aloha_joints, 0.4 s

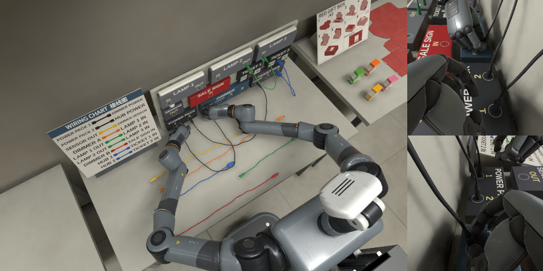R joints 45 32 -65 66 12 0 -7, 742 -39 44, 79 5 -61, 11 97 23, 0, tips 16 32 108, 24 53 110, 6 45 63, -14 43 57. L joints 43 56 -67 88 22 0 -7, 704 153 84, 77 -2 -63, -14 97 -21, 9, tips 17 -29 108, 26 -64 109, 6 -44 74, -13 -40 67. Torso joints 642. Base. Camera 128 351 1279, 37 -22 -90, -51 -86 0
[0.750, 0.980, -1.174, 1.529, 0.378, -0.004, -0.124, 0.09, 0.017, -0.029, 0.108, 0.026, -0.064, 0.109, 0.006, -0.044, 0.074, -0.013, -0.040, 0.067, 0.793, 0.558, -1.139, 1.153, 0.211, 0.003, -0.114, 0.00, 0.016, 0.032, 0.108, 0.024, 0.053, 0.110, 0.006, 0.045, 0.063, -0.014, 0.043, 0.057, 0.642, 0.000, 0.000, 0.000]

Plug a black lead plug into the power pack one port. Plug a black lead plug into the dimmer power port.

[0.754, 0.981, -1.178, 1.524, 0.381, 0.000, -0.123, 0.09, 0.017, -0.029, 0.108, 0.026, -0.064, 0.109, 0.006, -0.044, 0.074, -0.013, -0.040, 0.067, 0.800, 0.554, -1.146, 1.137, 0.217, 0.014, -0.114, 0.03, 0.016, 0.030, 0.108, 0.024, 0.054, 0.110, 0.006, 0.045, 0.063, -0.013, 0.043, 0.056, 0.642, 0.000, 0.000, 0.000]
